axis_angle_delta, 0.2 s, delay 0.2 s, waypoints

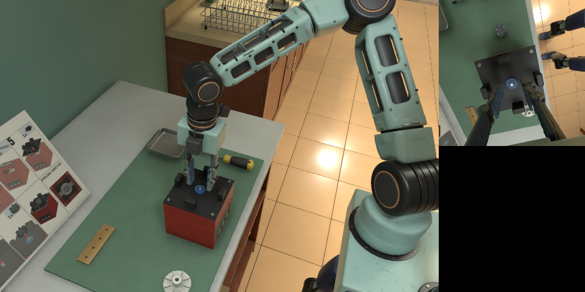R 463 6 187, 1 0 -100, -100 -1 -1, 40. Base. Camera 223 575 855, 24 -70 -67, -93 -36 5

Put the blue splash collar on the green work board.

position: 0.0 0.0 -2.0; rotation: -0.06 0.01 1.00 0.7
base: 0.0 0.0 0.0
